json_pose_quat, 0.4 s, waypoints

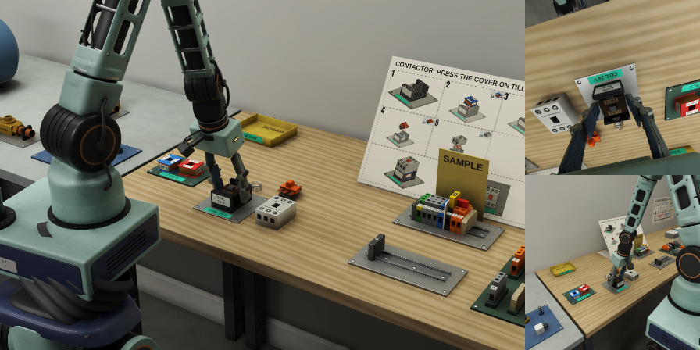R 419 -73 821, 27 -4 -96, 13 99 0, 60. Base. Camera -1058 -928 1713, 79 42 -45, 46 -89 -2
{"arm": {"position": [0.419, -0.073, 0.821], "rotation": [0.137, 0.066, 0.988, -0.009], "gripper": 0.060}, "base": [0.000, 0.000, 0.000]}

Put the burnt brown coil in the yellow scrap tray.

{"arm": {"position": [0.420, -0.074, 0.821], "gripper": 0.038}}
